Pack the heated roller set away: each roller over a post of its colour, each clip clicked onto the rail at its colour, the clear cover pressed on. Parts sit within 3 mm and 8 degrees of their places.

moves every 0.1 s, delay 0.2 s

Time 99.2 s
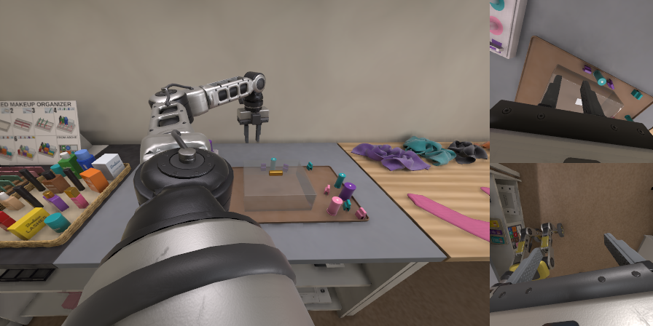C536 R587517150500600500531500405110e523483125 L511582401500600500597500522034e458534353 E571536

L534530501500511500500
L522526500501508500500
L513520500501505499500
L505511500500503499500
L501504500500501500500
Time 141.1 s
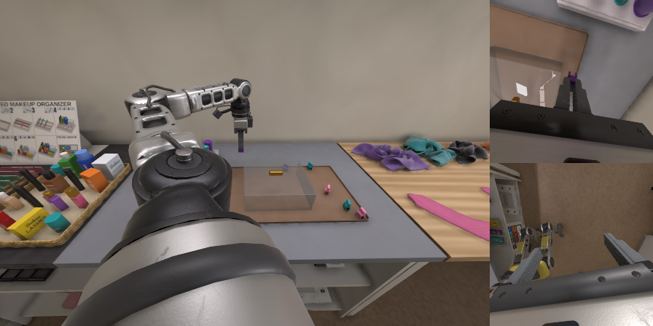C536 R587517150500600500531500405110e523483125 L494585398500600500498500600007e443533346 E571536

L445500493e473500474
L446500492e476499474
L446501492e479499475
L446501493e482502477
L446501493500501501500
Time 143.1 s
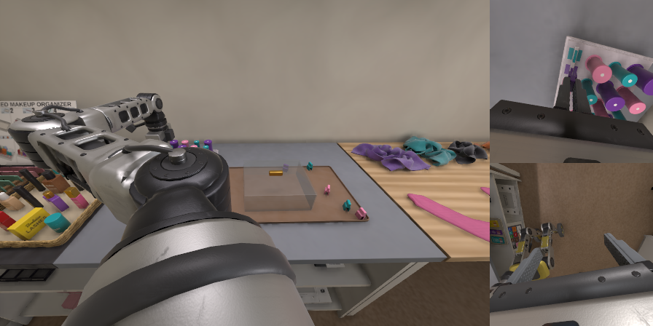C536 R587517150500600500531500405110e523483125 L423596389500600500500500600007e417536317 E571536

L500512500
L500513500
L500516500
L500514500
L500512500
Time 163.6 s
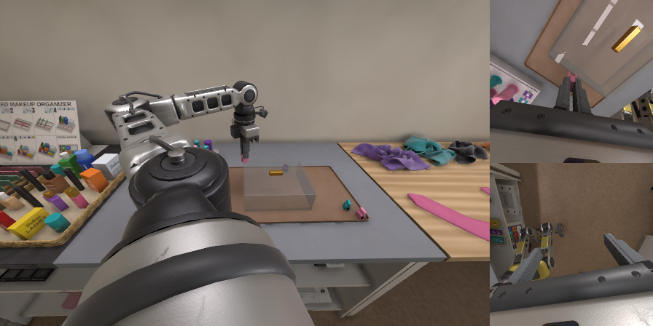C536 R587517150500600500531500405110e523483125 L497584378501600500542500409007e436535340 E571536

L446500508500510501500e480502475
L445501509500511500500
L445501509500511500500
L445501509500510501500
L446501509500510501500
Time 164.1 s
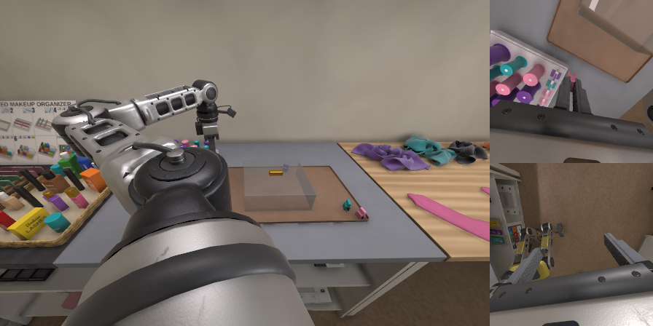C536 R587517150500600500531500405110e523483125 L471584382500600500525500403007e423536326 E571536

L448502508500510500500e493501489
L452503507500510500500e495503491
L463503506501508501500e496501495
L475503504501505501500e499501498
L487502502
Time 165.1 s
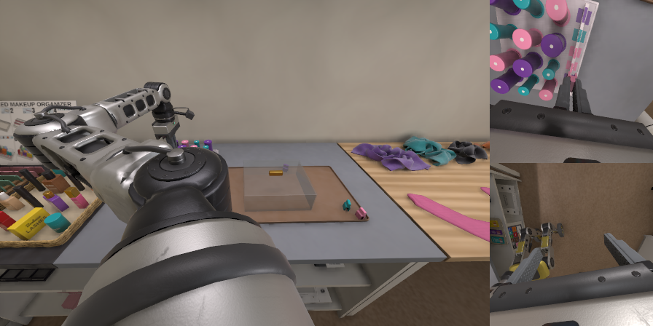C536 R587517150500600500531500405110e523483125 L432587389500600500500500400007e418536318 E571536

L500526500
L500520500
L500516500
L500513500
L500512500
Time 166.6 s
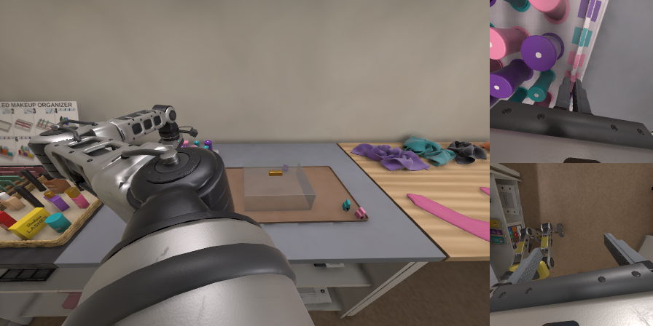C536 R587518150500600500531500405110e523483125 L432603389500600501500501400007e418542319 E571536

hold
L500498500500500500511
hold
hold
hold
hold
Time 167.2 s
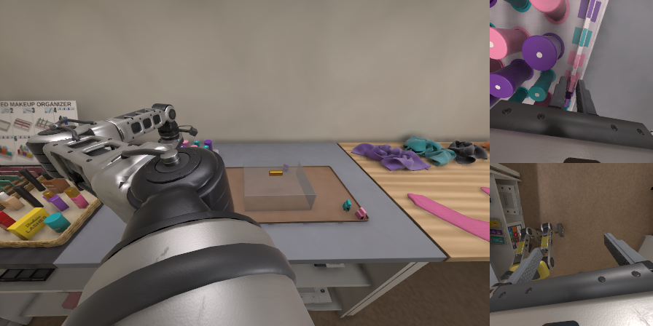C536 R587517150500600500531500405110e523483125 L432603389500600500500500400018e418542318 E571536

hold
L500488500
L504477499500498500505
L519475494500494500500
L535479489499491500500e499496498
L546487486499489500500e501500502
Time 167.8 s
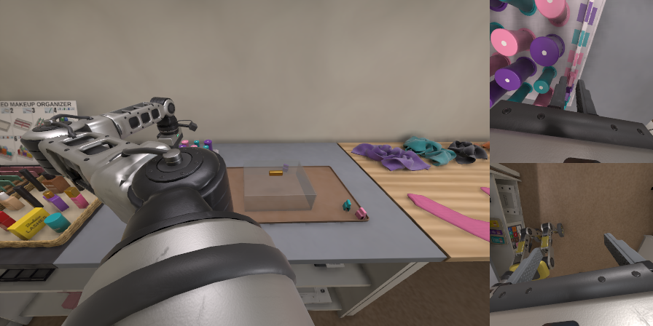C536 R587517150500600500531500405110e523483125 L434596388500600500503500400018e418540318 E571536

L552496485500488500500
L554500484500487500500
L554500483500487499500
L554500483500488499500e509503515
L554500483499488499500e513504520
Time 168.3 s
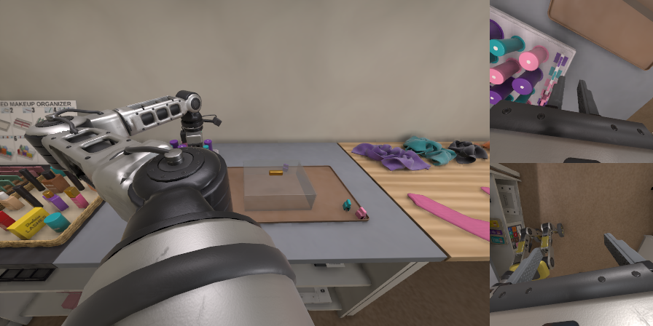C536 R587517150500600500531500405110e523483125 L460591380499600500524500403023e419538320 E571536

L555500484499487500500e516501524
L554501484500487500500e521499527
L554501483500487500500e522500527
L554500484500487499500
L554500484500488499500
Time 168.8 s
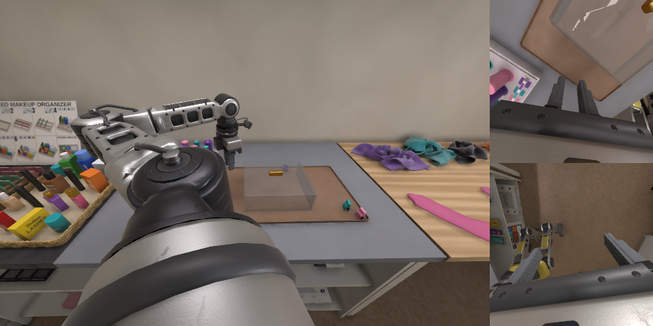C536 R587518150500600500531500405110e523483125 L489592370499600500546500411023e427540331 E571536

L554499484500488499500
L553500483500487500500
L553500483500487500500
L554500484500488499500
L554500484500488499500
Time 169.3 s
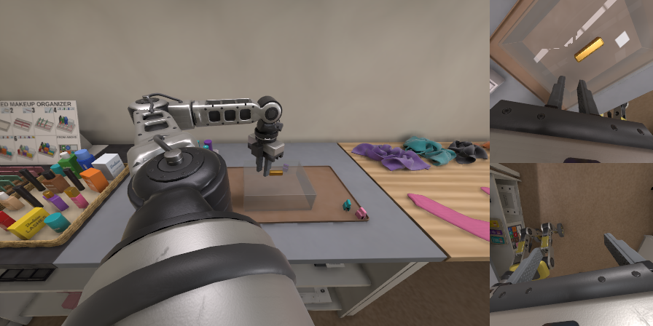C536 R587517150500600500531500405110e523483125 L519592361499600500566501424023e445537347 E571536

L554500484500487499500
L554500484500487499500
L554501483500488499500e554496508
Re500497499 L553501483500488500500e555495503
L553502484500487500500e554497498
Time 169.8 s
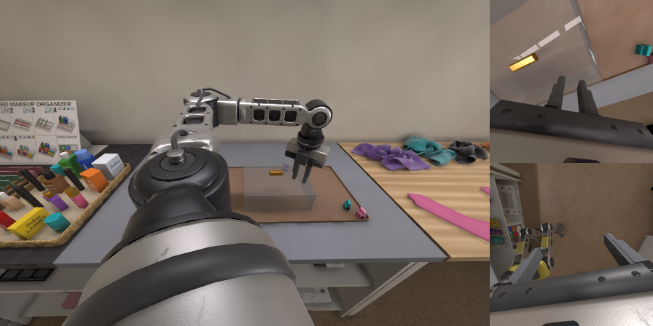C536 R587517150500600500531500405110e523483125 L548592351500600500581500442023e473536357 E571536

L554503484500488499500e555499494
L554503483500488499500e553498490
L553504484500488499500
L550507485500488499500
L546510486500489499500
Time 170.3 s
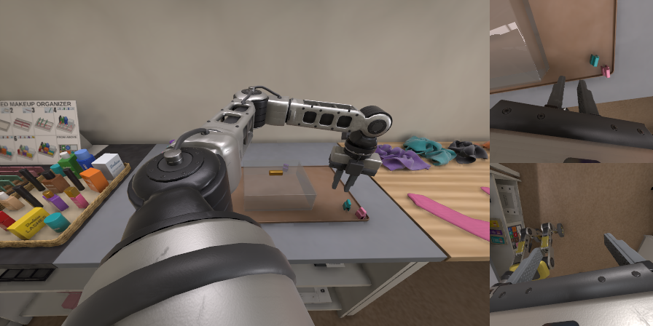C536 R587517150500600500531500405110e523483125 L577593342500600500593500463023e503534355 E571536

L535511489500492500500
L522509493500495500500
L510506498501497499500
L503502500
hold
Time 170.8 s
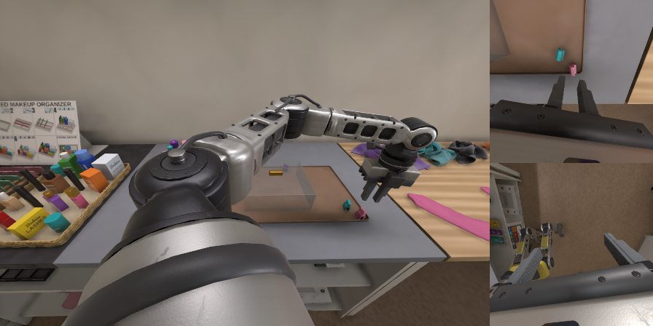C536 R587517150500600500531500405110e523483125 L596598335499600499597500477023e524537345 E571536

hold
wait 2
L500501501500494500500
L500503500500487500500
L500506500500484500500
L500508500500484500500
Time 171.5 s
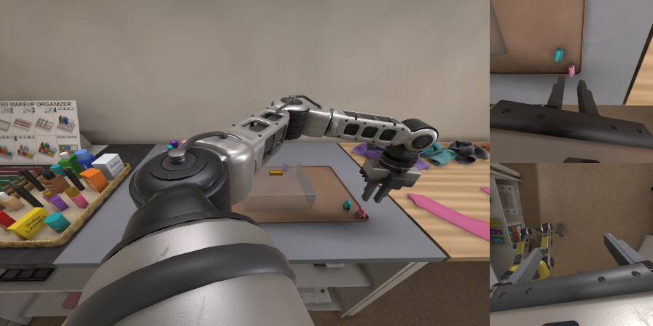C536 R587517150500600500531500405110e523483125 L596598336500600500598500479023e525537345 E571536

L500512500499484500500
L500515500499485500500
L500517500500491500500e501504499
L500517499
L500517500
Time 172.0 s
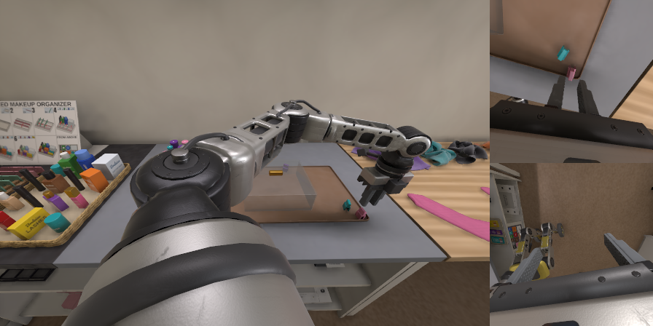C536 R587517150500600500531500405110e523483125 L597604336500600500599500511023e525540345 E571536

L500516500500500500500
L500512500
L500508500
hold
hold
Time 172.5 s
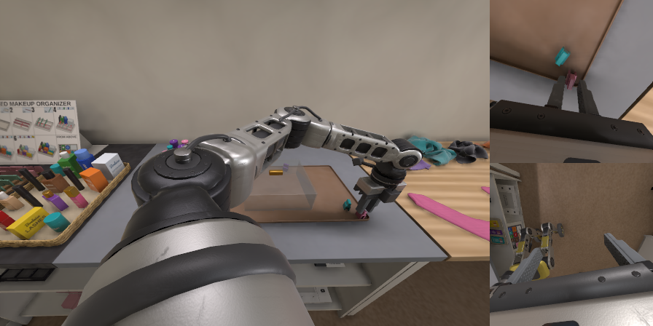C536 R587517150500600500531500405110e523483125 L597612336500600500599500514023e526542344 E571536

L500500500500500500477
hold
hold
hold
hold
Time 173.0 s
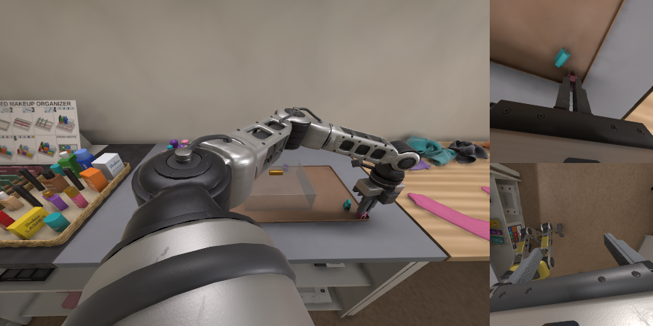C536 R587517150500600500531500405110e523483125 L597613336500600500599500514007e526543344 E571536

hold
L500488500500502500500
L498475501500504500500
L492462503500508500500
L484457505500512500500e482480512
L472458509500514500500e471481516
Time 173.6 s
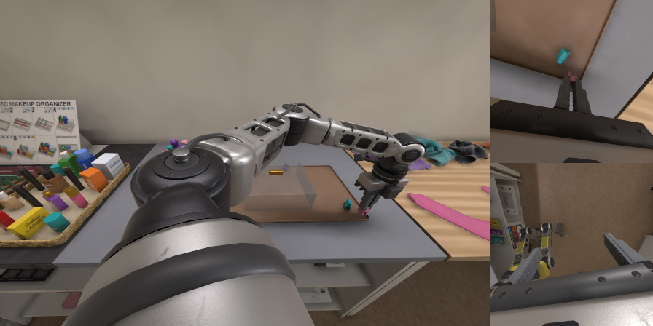C536 R587517150500600500531500405110e523483125 L596606336500600500600500509007e525541345 E571536

L462465512500515501500e464484517
L454474515500516501500
L450482516500516501500
L448489517499516501500
L447494518499515501500
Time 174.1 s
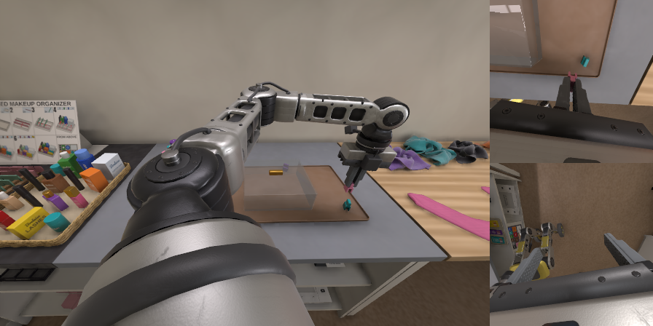C536 R587517150500600500531500405110e523483125 L577586342501600500598499481007e508532353 E571536

L446497518500515501500
L446499518500516501500
L446500518500516501500
L446500518500515500500
L446500517500515500500
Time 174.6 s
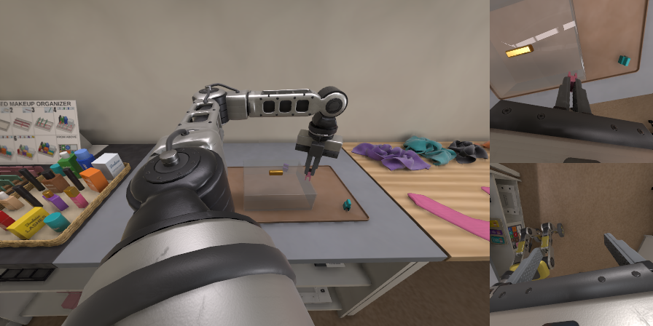C536 R587517150500600500531500405110e523483125 L548584352500600500588500453007e479534357 E571536

L446500517500516501500
L447501518500516501500
L447501518500515501500e457508477
L446500517500515501500e460510475
L447500517500516501500
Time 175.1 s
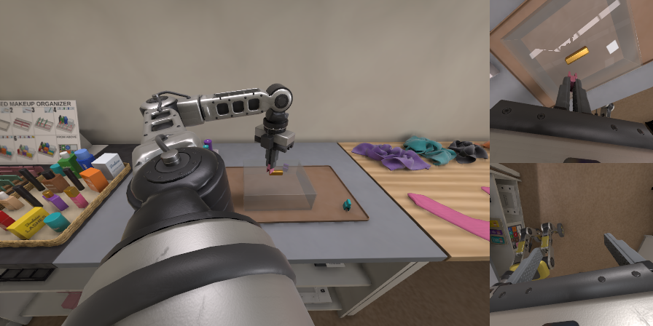C536 R587517150500600500531500405110e523483125 L519584362501600500571500430007e451537350 E571536

L447500518500516501500
L446500518500516500500
L446501517500516500500
L447500517500516500500e478495475
L447500518500516501500e482492478
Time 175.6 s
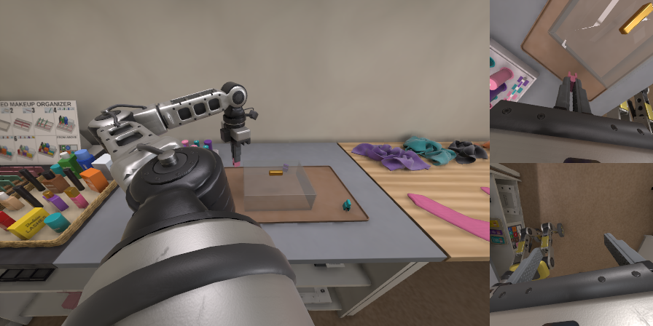C536 R587517150500600500531500405110e523483125 L493584371500600499550499414007e431541336 E571536

L447501518501516501500e486496481
L447501518501516501500e488501482
L447501517500515500500
L449503516500515500500
L454503515500514501500
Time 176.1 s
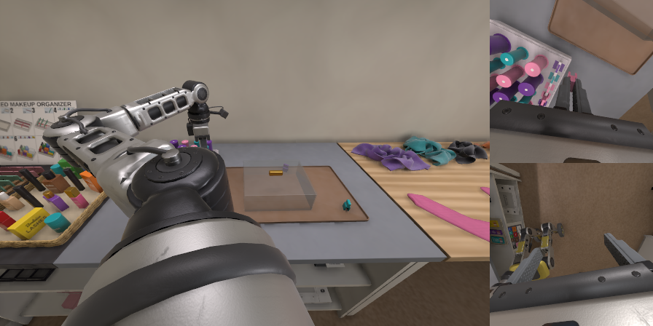C536 R587517150500600500531500405110e523483125 L461585382500600500520500402007e421540324 E571536

L464503512501511501500
L476503509501508501500
L488502504
L497501501500501500500
L500500500
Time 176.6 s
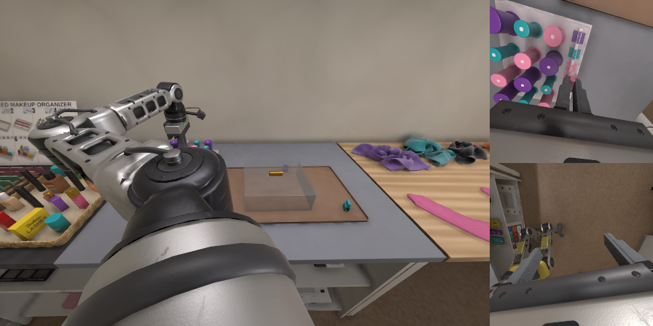C536 R587518150500600500531500405110e523483125 L441587389500600500500500400007e419539321 E571536

hold
L501502500
L501513500
L501524500
L500525500
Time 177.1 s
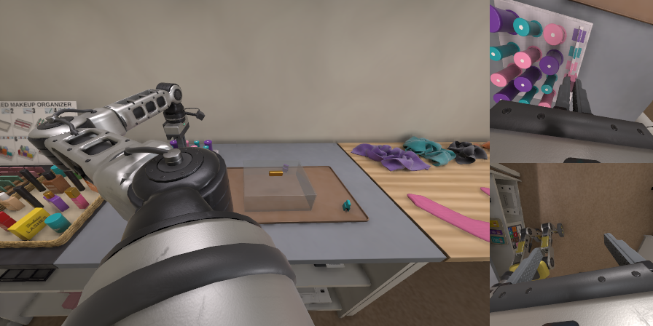C536 R587518150500600500531500405110e523483125 L441588389500600500500500400007e419539321 E571536

L500520500
L500516500
L500514500e501509501
L500512500
L500512500
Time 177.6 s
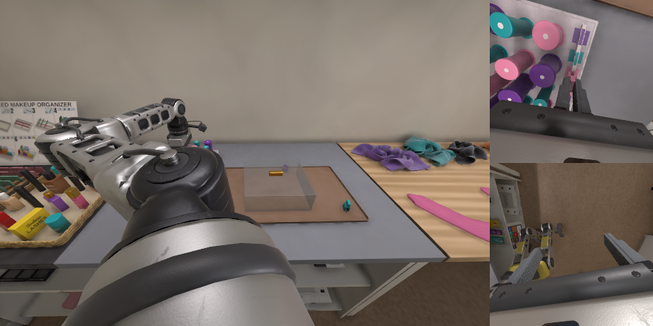C536 R587518150500600500531500405110e523483125 L441599389500600500500500400007e419542320 E571536

L500515500
L500514500
L500512500
hold
hold
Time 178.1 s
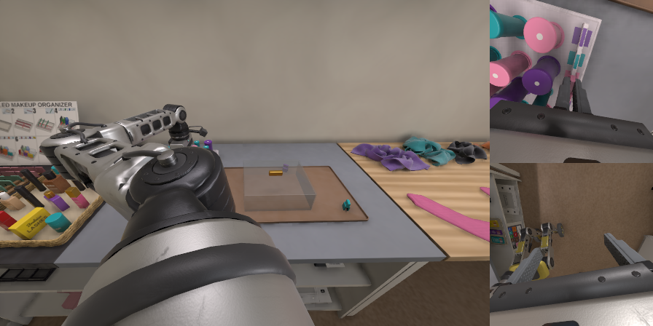C536 R587518150500600500531500405110e523483126 L441603390500600501500501400007e419545321 E571536

L500505501
L500499501
L500498501
hold
L500497501
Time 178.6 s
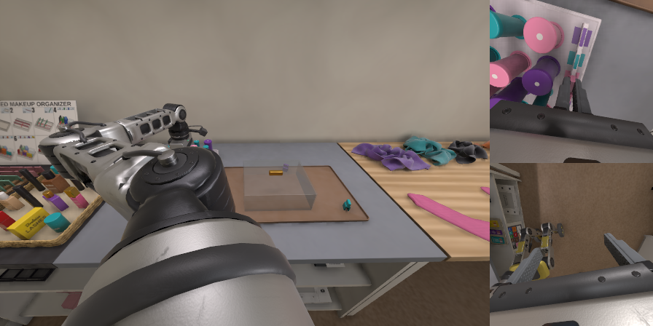C536 R587517150500600500531500405110e523483125 L441603389500600500500500400007e420544320 E571536

hold
hold
hold
L500497501500500500511
hold
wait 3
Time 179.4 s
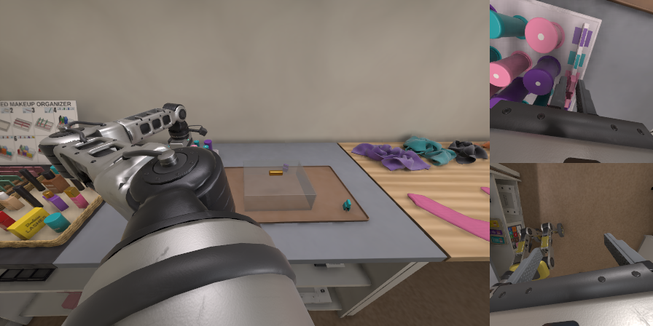C536 R587517150500600500531500405110e523483125 L441602389500600500500500400018e420544320 E571536

hold
L500489499
L502477499500498500505
L513470496500494500500
L526471493500490500500
L539480489500488500500
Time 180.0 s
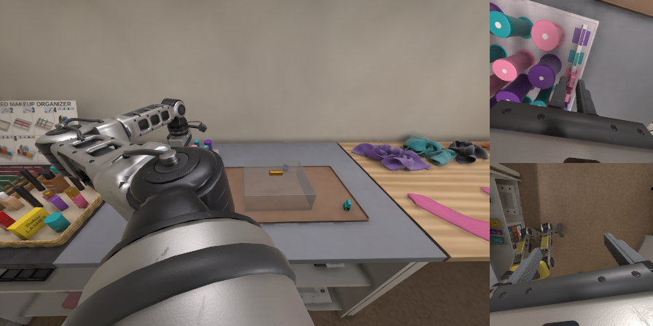C536 R587517150500600500531500405110e523483125 L441597389500600500501500400023e419542320 E571536

L549490486500488500500e506501510
L554495485500488500500e509504514
L554497485500488500500e512502518
L554499485499487499500e513499519
L554499485499487499500e517501522
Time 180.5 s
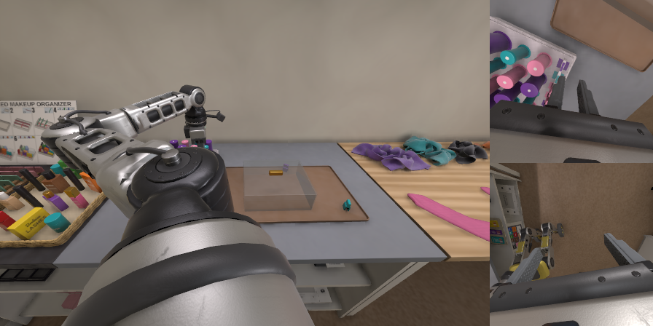C536 R587517150500600500531500405110e523483125 L463588383500600500522500402023e421540324 E571536

L554500485500487500500
L554500485500487500500
L553500484500488499500
L553500484500488499500
L554500485500487499500
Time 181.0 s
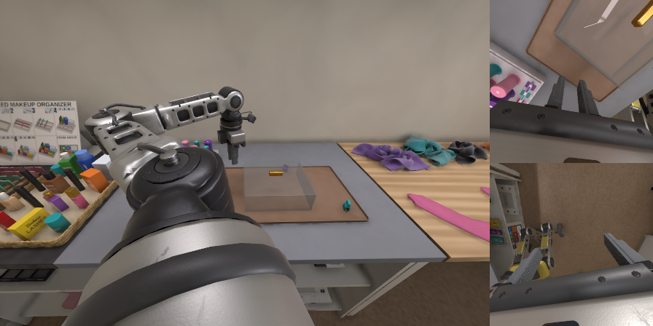C536 R587517150500600500531500405110e523483125 L493588374499600500544500410023e432540336 E571536

L554500485500487500500
L553500485500487500500
L554500485500487499500
L554500485500488499500
L553501485500488499500
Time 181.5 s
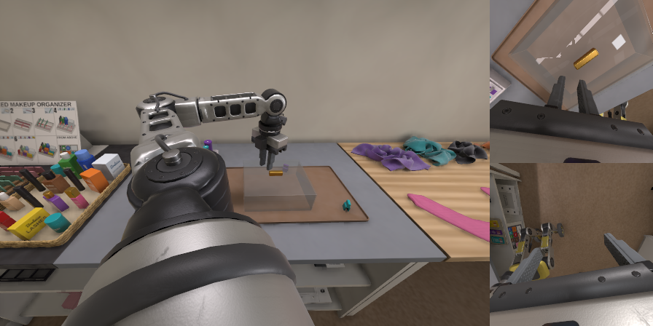C536 R587517150500600500531500405110e523483125 L522588365499600500564501423023e451537350 E571536

L554501485500487499500
L554502485500487500500
Re500500501 L553504485500488500500e553495503
L553505485500488499500
L553505485500488499500
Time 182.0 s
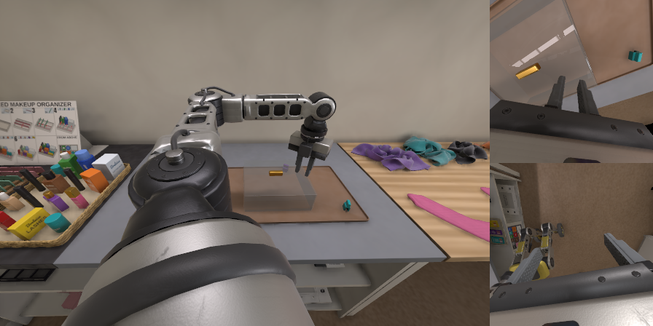C536 R587517150500600500531500405110e523483125 L551588356499600500581500441023e479535357 E571536

L553509485500488499500
L549512486500488499500
L544515488500489499500
L532516491500492500500
L520514495501494500500
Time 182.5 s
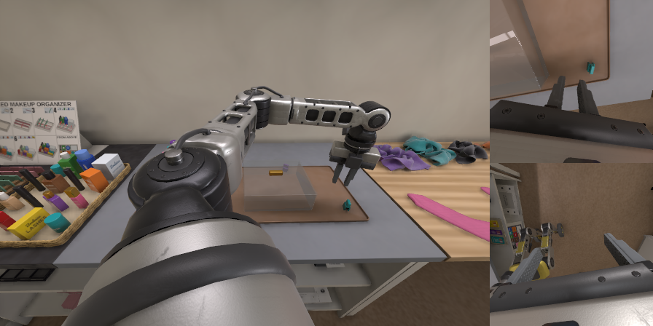C536 R587517150500600500531500405110e523483125 L579592347500600499592500461023e507535354 E571536

L509509499
hold
hold
hold
hold
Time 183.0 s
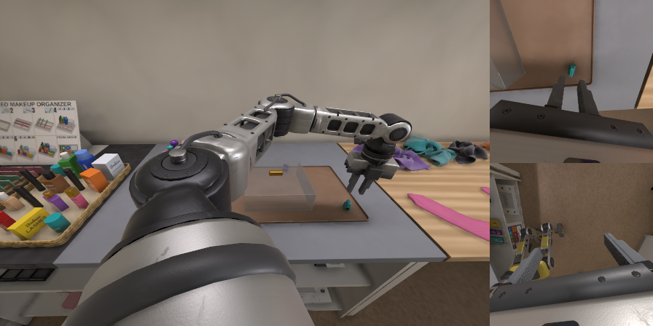C536 R587517150500600500531500405110e523483125 L589598345500600500595500470023e518537349 E571536

L500513500
L500526499500501500500e501506499
L500530499
L501526500
L500520501
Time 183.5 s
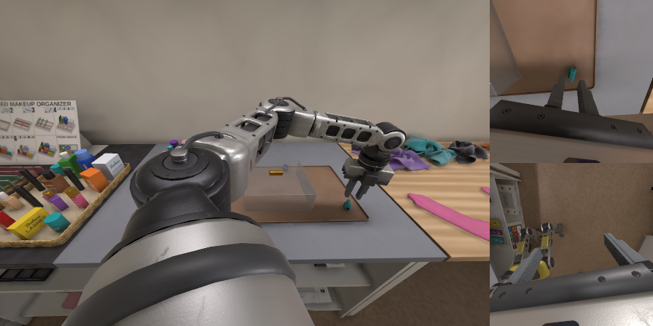C536 R587517150500600500531500405110e523483125 L589605344500600500595500469023e518538349 E571536

L500513500
L500506500
L500502500
hold
L500500500500500500477
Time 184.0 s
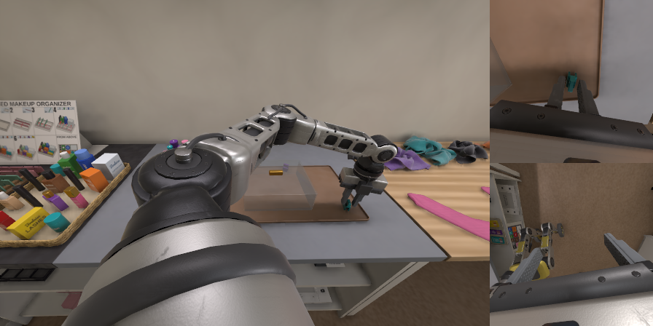C536 R587517150500600500531500405110e523483125 L589613344500600500595500469023e519542348 E571536

hold
hold
hold
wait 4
L500488500500501500500
L498475500500503500500
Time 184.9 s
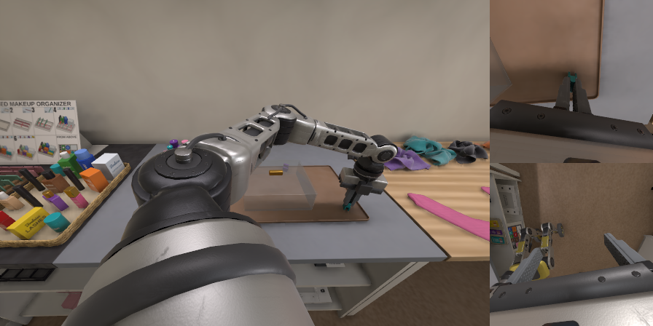C536 R587517150500600500531500405110e523483125 L589613344500600500595500469007e519542348 E571536

L492464502500507500500
L485459505499510500500
L474459508499511500500
L464465511500512500500
L456473513500512500500e458488512
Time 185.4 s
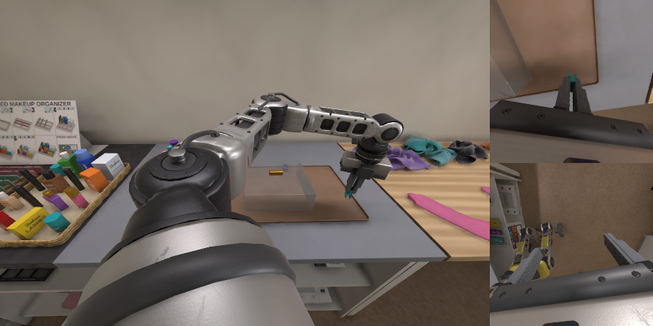C536 R587517150500600500531500405110e523483125 L585596346501600500591499458007e514537351 E571536

L452481515500512501500
L449488515500512501500
L448493516500513501500
L448496516499513501500
L448499516499512501500
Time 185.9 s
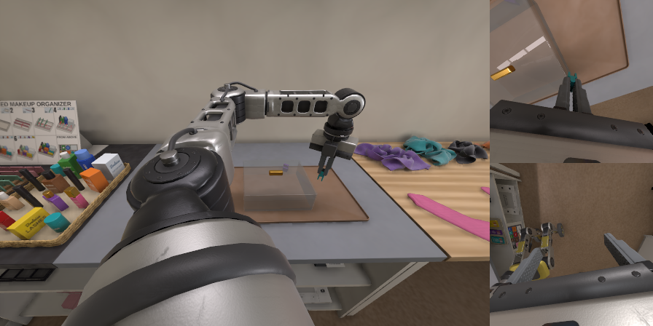C536 R587517150500600500531500405110e523483125 L560585354501600500579499438007e490533357 E571536

L448500516500512501500
L448501516500512501500
L448501516500512501500
L448500516500512500500
L448500516500512500500
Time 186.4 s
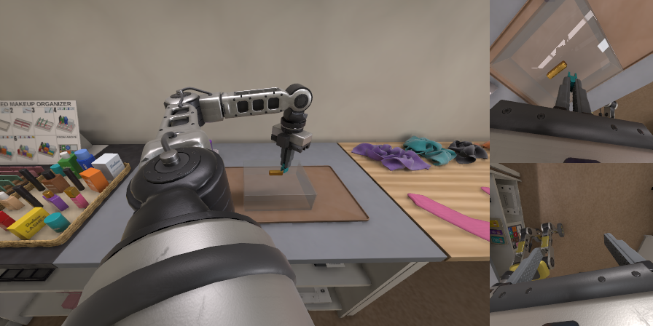C536 R587517150500600500531500405110e523483125 L535584362500600500564500423007e463536355 E571536

L448500516500512501500e462508478
L448500516500512501500e466510477
L448500515500512500500
L448501515500513500500
L448501516500513501500
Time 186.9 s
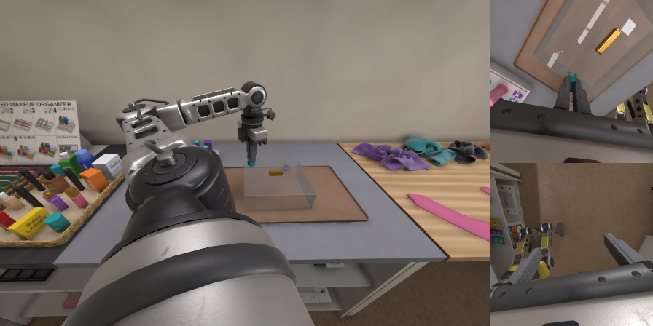C536 R587517150500600500531500405110e523483125 L506584371500600500545499410007e440540344 E571536

L448500516500512501500
L449500516500512500500e482505479
L449501516501512500500
L449502516501512501500
L450502515500512501500
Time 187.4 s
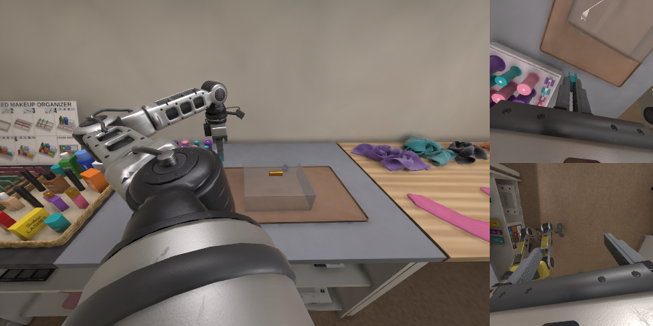C536 R587518150500600500531500405110e523483125 L478585380501600499523499403007e427542331 E571536

L455503514500511500500
L465503511500509500500
L476503507501506501500e498503497
L488502503501503501500e499502499
Le500502500
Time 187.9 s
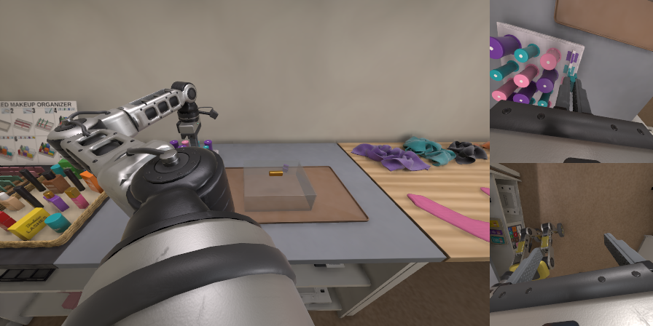C536 R587518150500600500531500405110e523483125 L452586389501600499501499400007e422541324 E571536

hold
L501500500
L500502500
L500513500
L500524500
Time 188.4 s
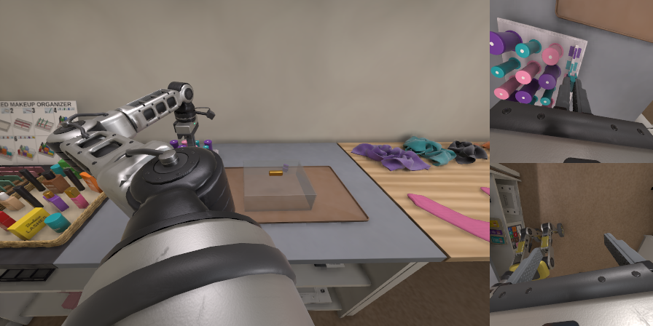C536 R587517150500600500531500405110e523483125 L450587389500600500500500400007e421542324 E571536

L500525500
L500521500
L500516500
L500513500
L500512500
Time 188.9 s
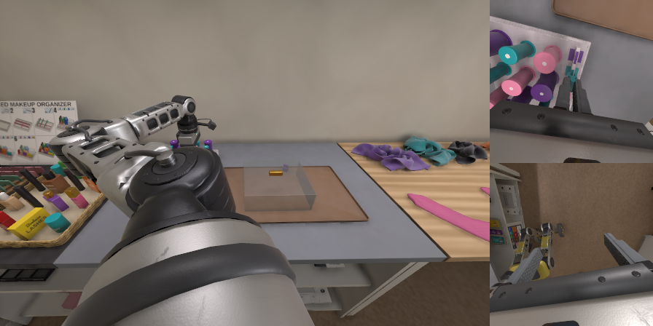C536 R587517150500600500531500405110e523483125 L450598389500600500500500400007e421544323 E571536

L500513500
L500516501
L500514500
L500512501
hold
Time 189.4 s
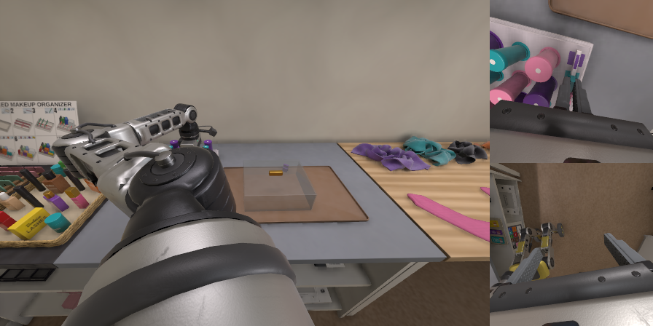C536 R587518150500600500531500405110e523483126 L450603389500600500500500400007e421546323 E571536

hold
L500505501
L500499501
L500498501
hold
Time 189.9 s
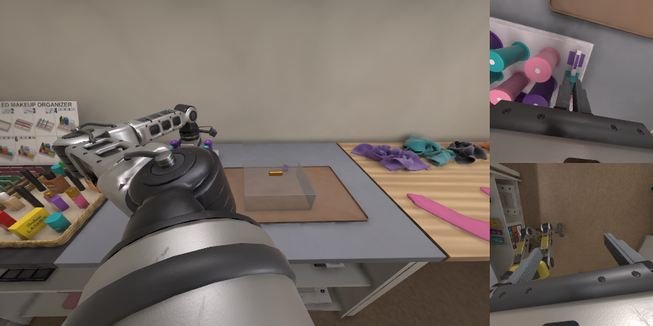C536 R587518150500600500531500405110e523483125 L450603389500600500500500400007e421546323 E571536

hold
L500498501500500500511
hold
hold
hold
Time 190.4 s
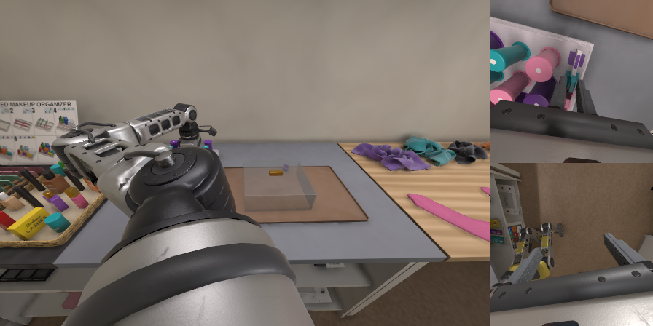C536 R587517150500600500531500405110e523483125 L450603389500600500500500400018e421546323 E571536

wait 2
L501488500500501500500
L504476500500502499497e500496501
L517470502500504498500e504496507
L532471504500507497500e509494515
L545479506499508497500e515496522
